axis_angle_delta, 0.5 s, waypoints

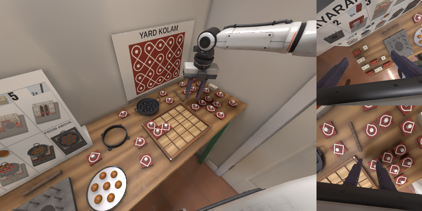R 535 -308 64, 5 -1 -100, -34 -94 -1, 40. L 275 430 238, 0 0 -100, 0 -100 0, 128. Base. Head -16 45. Camera 148 -22 450, 68 -19 -71, -27 -96 0

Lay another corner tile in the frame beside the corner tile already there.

right position: 7.4 -12.6 -1.0; rotation: 0.00 0.10 1.00 27.3
left position: 0.0 0.0 0.0; rotation: 0.44 0.90 0.03 0.1
base: 0.0 0.0 0.0
